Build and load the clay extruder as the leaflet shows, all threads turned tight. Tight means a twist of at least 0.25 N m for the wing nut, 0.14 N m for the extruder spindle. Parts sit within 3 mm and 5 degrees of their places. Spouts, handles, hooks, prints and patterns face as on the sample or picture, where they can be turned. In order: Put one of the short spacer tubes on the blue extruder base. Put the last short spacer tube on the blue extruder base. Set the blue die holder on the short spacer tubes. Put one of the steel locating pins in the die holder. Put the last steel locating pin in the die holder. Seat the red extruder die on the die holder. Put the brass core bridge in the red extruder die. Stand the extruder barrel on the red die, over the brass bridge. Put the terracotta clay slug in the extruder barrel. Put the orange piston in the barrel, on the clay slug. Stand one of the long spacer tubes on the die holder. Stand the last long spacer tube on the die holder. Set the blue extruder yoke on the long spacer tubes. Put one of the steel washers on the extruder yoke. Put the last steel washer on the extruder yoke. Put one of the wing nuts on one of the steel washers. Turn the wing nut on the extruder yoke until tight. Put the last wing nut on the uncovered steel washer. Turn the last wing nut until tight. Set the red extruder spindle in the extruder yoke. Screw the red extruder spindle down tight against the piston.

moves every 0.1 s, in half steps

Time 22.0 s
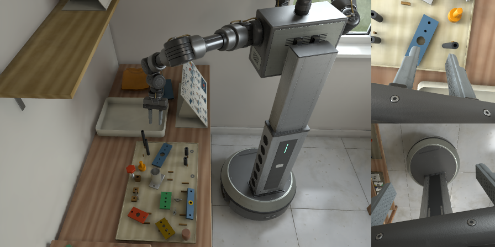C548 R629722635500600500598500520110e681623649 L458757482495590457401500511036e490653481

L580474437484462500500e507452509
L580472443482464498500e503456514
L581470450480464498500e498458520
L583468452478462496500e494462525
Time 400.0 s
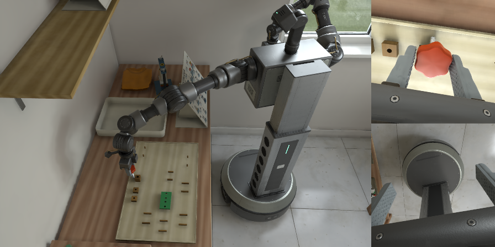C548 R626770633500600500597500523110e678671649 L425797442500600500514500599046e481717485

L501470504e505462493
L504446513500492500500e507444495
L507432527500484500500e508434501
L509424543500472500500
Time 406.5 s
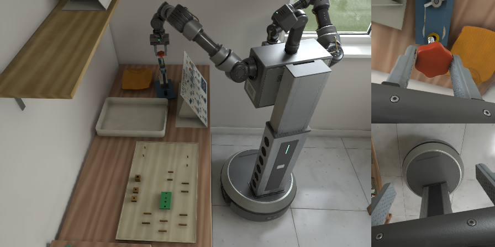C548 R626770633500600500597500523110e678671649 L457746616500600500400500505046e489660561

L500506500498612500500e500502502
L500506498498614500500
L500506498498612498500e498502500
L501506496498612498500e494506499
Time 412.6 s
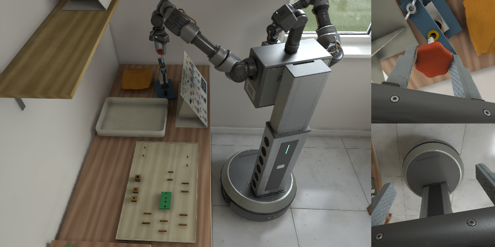C548 R626770633500600500597500523110e678671649 L457742616500600500416500554046e486664560

L500500500500390500500e502498500
L500500500500388500500
L502498500500390500500e504496501
L502500500500390500500e504496499
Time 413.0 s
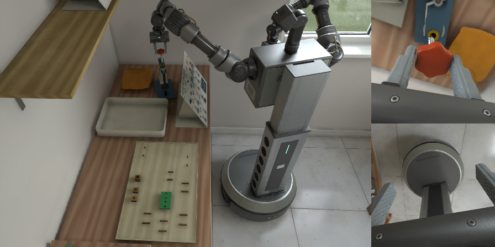C548 R626770633500600500597500523110e678671649 L457742616500600500402500481046e486664560

L502498498500390500500
L500498498500388500500e498502498
L500500500500396500500e500500498
L500500500500432500500
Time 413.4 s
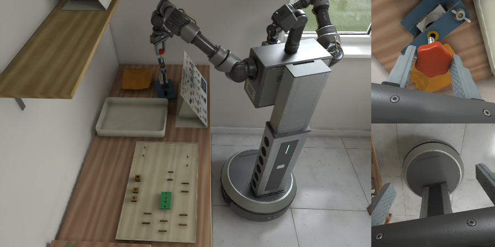C548 R626770633500600500597500523110e678670649 L457742616500600500439500421046e486664560

L500500500500470500500
L500498500
hold
hold
L497500496
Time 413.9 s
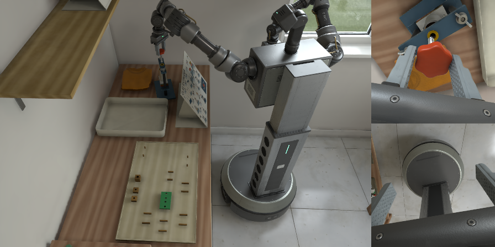C548 R626770633500600500597500523110e678671649 L457742616500600500444500417046e486664560

L493500491
L489500489
L489500491
L493500495500498500500
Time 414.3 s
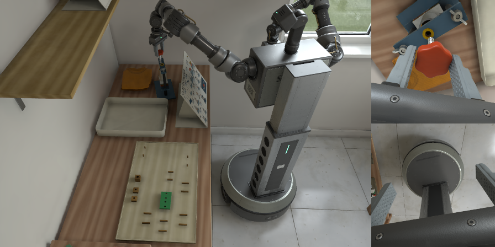C548 R626770633500600500597500523110e678671649 L455742614500600500444500417046e485664559

hold
hold
hold
L506502503
L509506507
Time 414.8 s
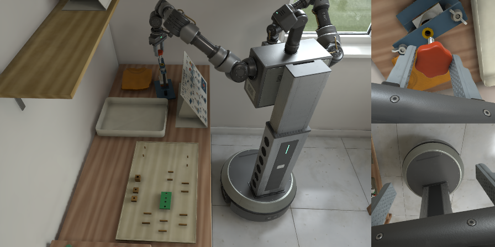C548 R626770633500600500597500523110e678671649 L455742614500600500445500417046e485664560

L513508510
L511508509
L507510507
L504512502
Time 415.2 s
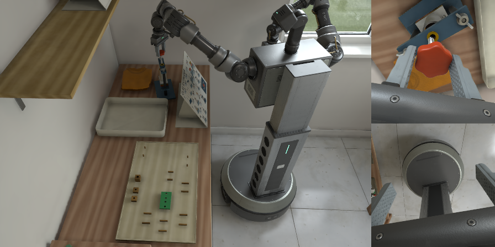C548 R626770633500600500597500523110e678671649 L457744616500600499445499417046e485665560

L502512500
L500512500
L500508500
hold
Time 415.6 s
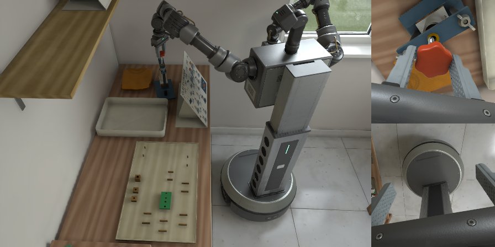C548 R626770633500600500597500523110e678670649 L457746616500600500445500417046e484666560

hold
hold
L500508500500546500500
L500508500500592500500
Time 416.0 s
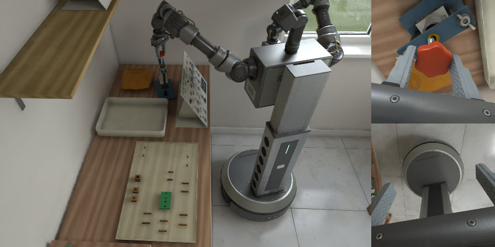C548 R626770633500600500597500523110e678671649 L457746616499600500437499422046e484666560

L500508500500616500500
L500508500498620498500
L500508498498620498500
L502508498498620498500
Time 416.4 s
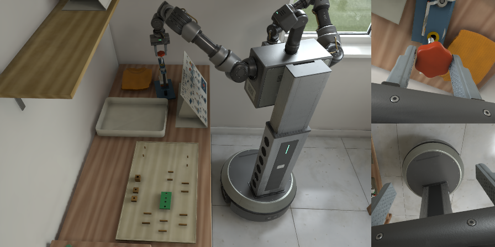C548 R626770633500600500597500523110e678671649 L457746616499600501400499492046e487662560

L504508499498618498500
L502508500498620500500e505496507
L502508500498620500500e501500504
L502508498498620498500e496506503
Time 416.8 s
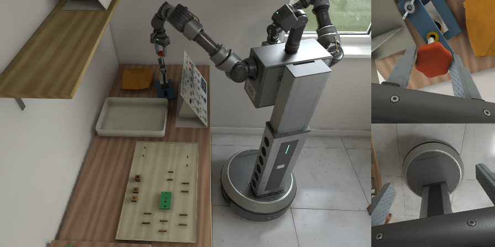C548 R626770633500600500597500523110e678671649 L457746617499600501426498567046e489660561

L502508496496620498500e499502504
L502508496496618498500e498504504
L502508496496618498500e498504504
L500508498498620500500e498502502
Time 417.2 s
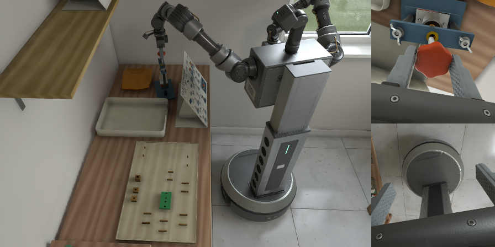C548 R626770633500600500597500523110e678670649 L457746617499600500497500600046e489660561

L499506496498620500500e500500500
L499506496498620500500e500502502
L499506496498620500500e500502502
L499506496498620500500e499502504
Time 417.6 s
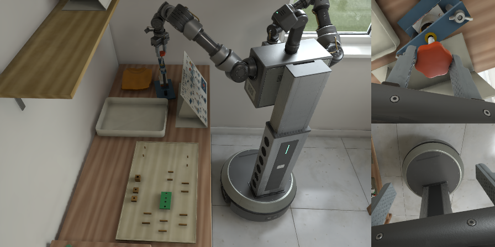C548 R626770633500600500597500523110e678671649 L457746617500600501572499570046e489660561

L499504494498620502500e499502504
L498502498498620502500
L500498498500620502500e504496502
L502496498499620504500e498500500
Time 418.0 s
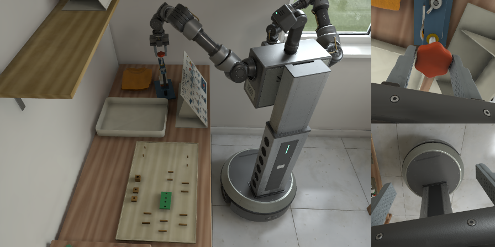C548 R626770633500600500597500523110e678671649 L457747616501600500600499496046e490660562

L502496498499620504500e498500500
L500496498502618502500e500498498
L502496498502616502500
L502494500502616502500e514486502
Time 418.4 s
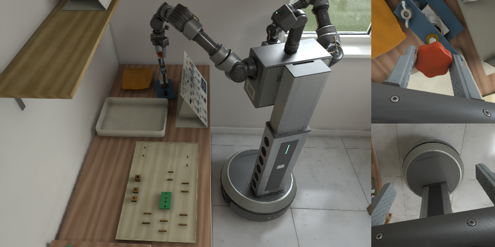C548 R626770633500600500597500523110e678671649 L457747616501600499565499424046e490659562

L502494500502618502500
L500494500502612502500
L500494500502574500500
L500492500502532500500
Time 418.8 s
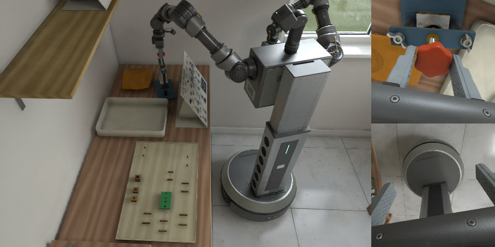C548 R626770633500600500597500523110e678671649 L457747616500600499499499400046e494656564

hold
hold
hold
L502494500502498500517
hold
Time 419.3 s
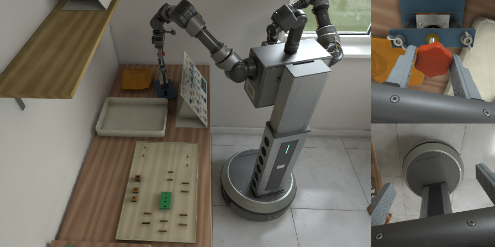C548 R626770633500600500597500523110e678671649 L457747616500600499497499400046e494656564

hold
hold
L500500500
hold
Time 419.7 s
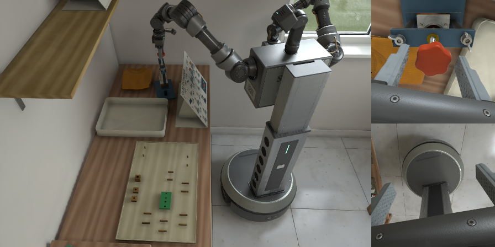C548 R626770633500600500597500523110e678671649 L457746616500600500497500400063e494656564

hold
L502502498
L502502498500478500500
L502502500500436500500
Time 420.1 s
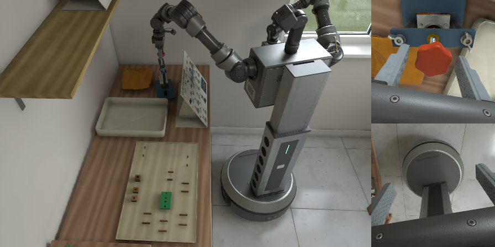C548 R626770633500600500597500523110e678671649 L457746616500600500501500400063e493656563

L500500500500404500500
L498500500500392500500
L500500500500388502500
L500500498500388500500e475524491
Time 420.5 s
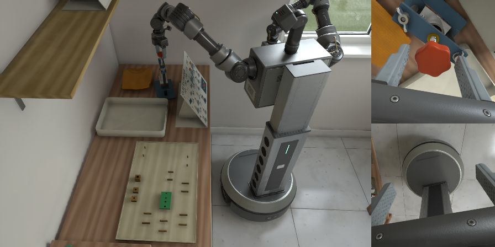C548 R626770633500600500597500523110e678671649 L457746616500600500566500425063e490659562

L502500500500390500500
L500500500500388500500
L500500500500388500500
L500500500500388500500
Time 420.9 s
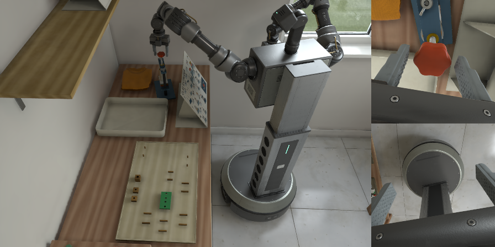C548 R626770633500600500597500523110e678671649 L457746616500600500600500492063e486663560

L502500500500390500500
L500500500500390500500
L500500498500388500500e492508497
L500500498500388500500e500498500
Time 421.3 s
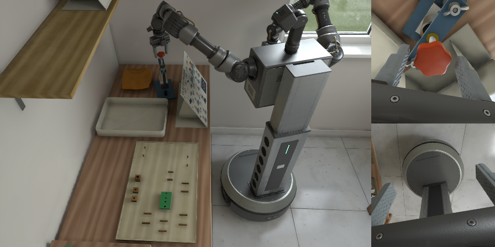C548 R626770633500600500597500523110e678671649 L457746616500600500577500564063e484667560

L502498500500390500500
L502498500500390500500e502498500
L500500500500388500500
L500500500500388500500e504498502
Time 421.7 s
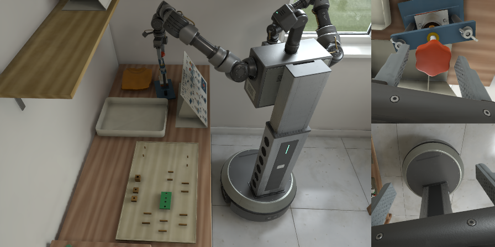C548 R626770633500600500597500523110e678671649 L457746616500600500511500599063e484666560

L500500500500390500500
L500498500500388500500e504494502
L502498500500390500500
L502500500500388500500e504494502
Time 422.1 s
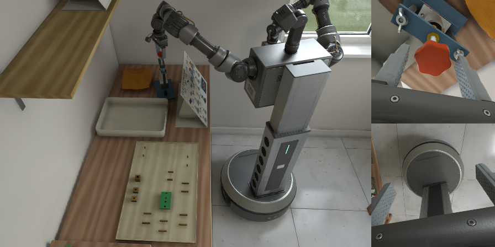C548 R626770633500600500597500523110e678670649 L457746616500600500439500580063e484666560

L500502500500388500500
L500500500500390500500e502498500
L500498500500390500500
L500498498500390500500e502496500
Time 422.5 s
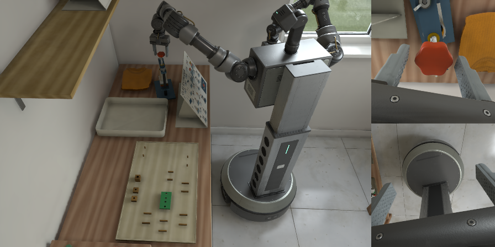C548 R626770633500600500597500523110e678670649 L457746616500600500401500516063e484666560

L500500498500388500500
L502500500500390500500e502498500
L500500500500412500500
L500498500500452500500
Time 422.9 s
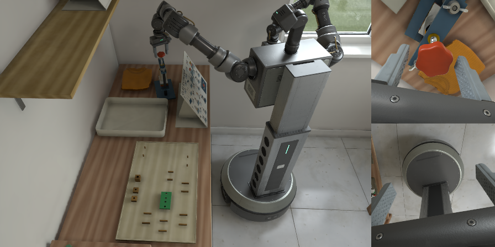C548 R626770633500600500597500523110e678671649 L457746616500600500416499446063e484666560

hold
hold
hold
L500500500500500500497
L500500500500500500496
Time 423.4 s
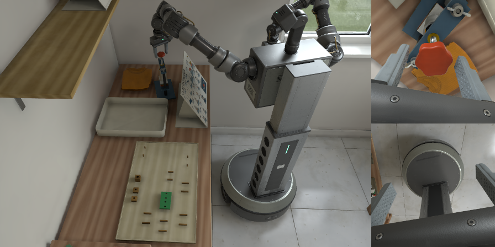C548 R626770633500600500597500523110e678671649 L457746616500600500420500441063e484667560

hold
L502500500500500500497
hold
L500500500500500500497
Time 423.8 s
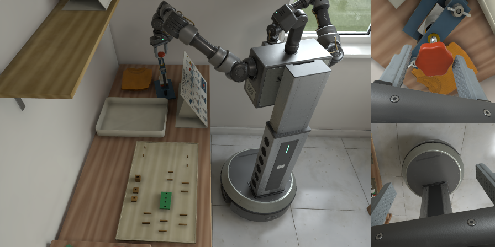C548 R626770633500600500597500523110e678671649 L457746616500600500420500440057e484667560

hold
L500500498500500500497
hold
L502498500500500500497
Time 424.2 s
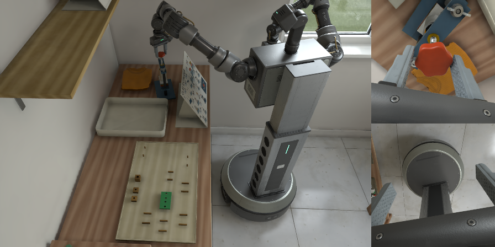C548 R626770633500600500597500523110e678671649 L457746616500600500420500440051e483667560

hold
L502498500500500500497
hold
hold
L502500500500526500500
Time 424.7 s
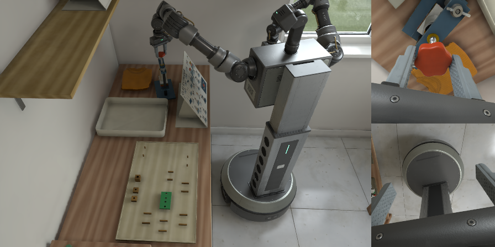C548 R626770633500600500597500523110e678671649 L457746616500600500420500440047e484667560

L502500500500568500500
L502500500500602500500
L502500500500616500500
L502500500500620500500
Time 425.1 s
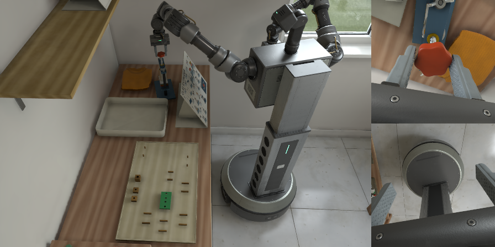C548 R626770633500600500597500523110e678671649 L457746616500600500400500495047e486664560

L502500500500620500500
L502500500500618500500
L502500500498618500500
L502500500498618500500e509492507
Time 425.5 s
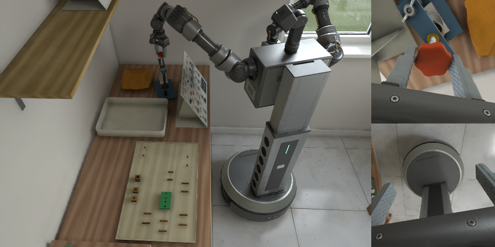C548 R626770633500600500597500523110e678671649 L457747616500600500428500569047e489660561

L504500501500620500500e502498502
L504500501500620500500e496504498
L504500501500618500500e500502500
L504500501500618500500e500500500
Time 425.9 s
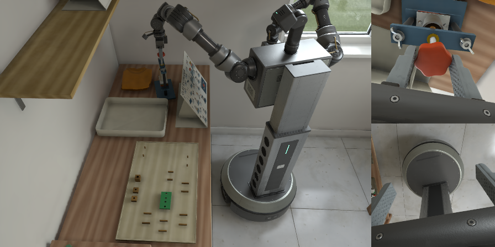C548 R626770633500600500597500523110e678671649 L456747616499600500501500600047e489660561

L504500501500620500500e500500500
L504500501500618500500e498502500
L502500500500618500500e498502500
L502500500498618500500e498502502
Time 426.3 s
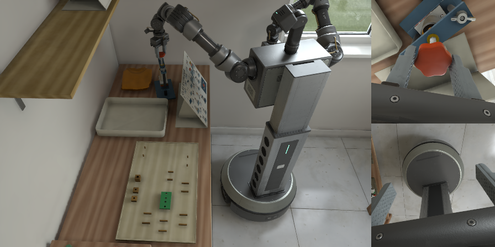C548 R626770633500600500597500523110e678671649 L457747616499600500574500568047e489660561

L502500500498620500500
L502500500498620500500e502498502
L502500498500618500500e500500498
L502500500500618500500e496502498
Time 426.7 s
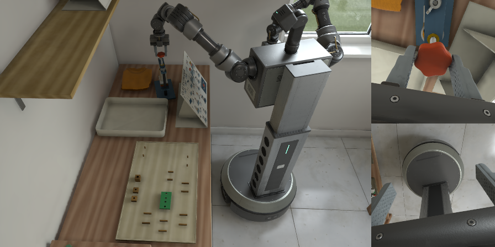C548 R626770633500600500597500523110e678671649 L457747616500600500600500492047e490660562

L502500500500618500500e498502498
L502500500500616500500e498502500
L502500500500618500500e502500500
L502500500500620500500
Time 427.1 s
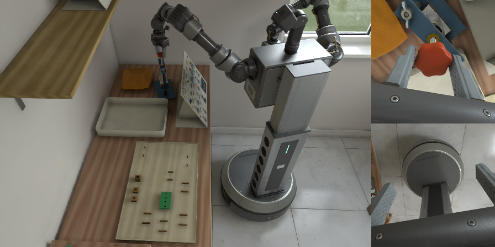C548 R626770633500600500597500523110e678671649 L457747616499600500563500422047e490660562

L502500500500620500500
L502500500498596500500
L502500500498550500500
hold
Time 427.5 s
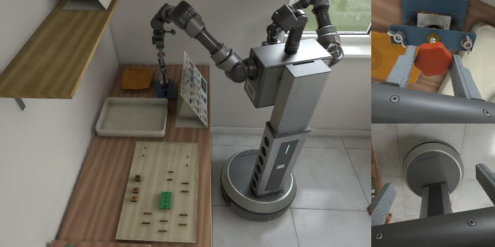C548 R626770633500600500597500523110e678671649 L457747616499600500505500400047e493657563

hold
hold
L502500500500500500516
hold
hold
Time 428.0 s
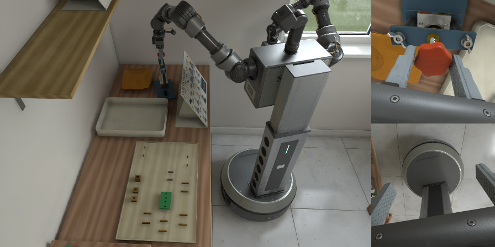C548 R626770633500600500597500523110e678671649 L457747616500600500504500400054e493657563

hold
hold
hold
L498498500500474500500
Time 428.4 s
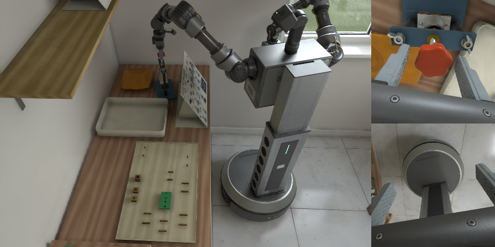C548 R626770633500600500597500523110e678671649 L457747616500600500505500400063e493657563

L500498500500432500500e481516492
L500500500500396500500
L500502500500382500500
L498502500500382500500
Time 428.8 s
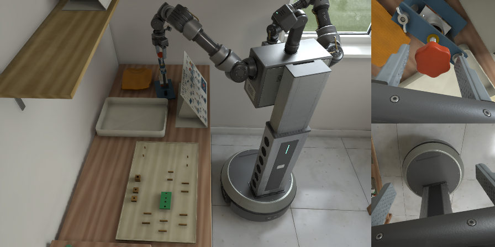C548 R626770633500600500597500523110e678671649 L457747616500600500568500427063e489660562

L500500500500380500500
L502498500502382500500
L502498498502384500500
L500500498500382500500
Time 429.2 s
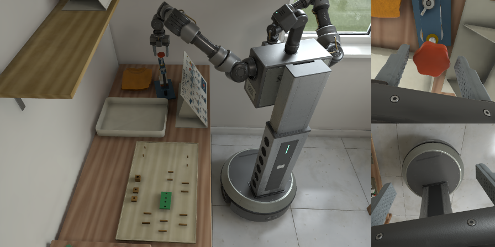C548 R626770633500600500597500523110e678671649 L457747616500600500600500499063e485664560

L500500500500380500500
L500500500500380500500
L500500500500382500500e496506499
L500500500500382500500e502498502
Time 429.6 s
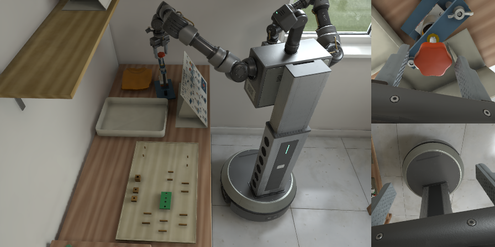C548 R626770633500600500597500523110e678671649 L457747616500600500569500573063e483667559

L502498500500382500500e506494503
L502498500500380500500
L502498500500382500500e500500500
L500500500500382500500e500500500
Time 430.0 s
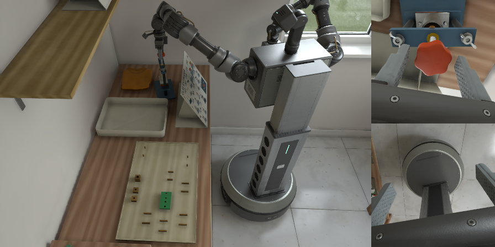C548 R626770633500600500597500523110e678671649 L457747616500600500494500600063e483667560

L500500500500380500500e504494501
L500500500500380500500
L500498500500380500500e500500500
L500500498500382500500e500500498
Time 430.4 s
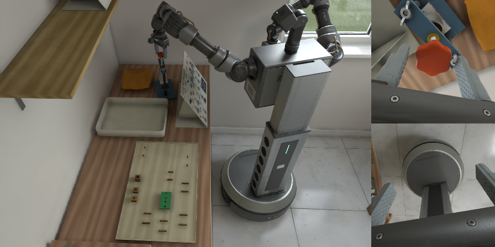C548 R626770633500600500597500523110e678671649 L457747616500600500423500563063e483667560

L500500498500382500500e502496498
L502500500500382500500e500500500
L502500500500382500500e500500500
L500500500500382500500e502498500
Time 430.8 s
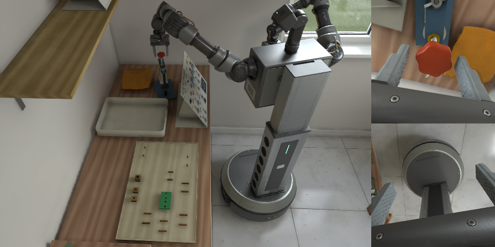C548 R626770633500600500597500523110e678671649 L457747616500600500400500497063e484667560

L500500500500382500500
L500498500500406500500
L500500500500448500500
hold
